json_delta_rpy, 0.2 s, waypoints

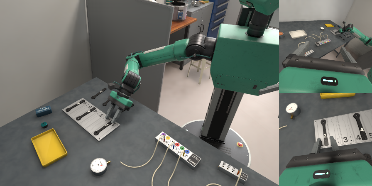R 524 -555 37, 64 -26 -72, -37 -93 1, 32. L 450 56 261, 40 -87 -29, -90 -44 5, 110. Base. Camera 1104 -200 721, -74 -27 -62, -34 94 0

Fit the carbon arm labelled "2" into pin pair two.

{"right": {"position": {"x": 1.0, "y": -0.8, "z": -6.4}}, "left": {"position": {"x": 0.1, "y": -0.2, "z": 0.0}, "rotation": {"roll": 0.0, "pitch": -0.1, "yaw": 0.0}}}
